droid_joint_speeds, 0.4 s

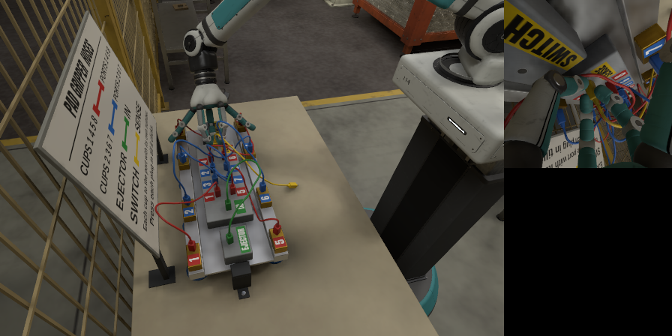R joints 25 61 73 37 69 -136, 649 -119 111, 0 61 -79, 0 79 61, 13, tips 0 -13 146, 118 -39 124, 11 11 147, -11 11 147, -116 -38 126. Torso joints 806. Base. Camera 695 518 668, -16 -67 -73, -97 22 1

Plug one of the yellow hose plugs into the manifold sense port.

[0.00, 0.00, -0.01, 0.00, 0.00, 0.00, 1.00, 0.000, 0.009, -0.004, -0.017, 0.008, 0.026, 0.070, 0.012, 0.045, -0.068, 0.016, 0.050, 0.006, 0.002, 0.005, 0.001, 0.000, 0.000, 0.000]
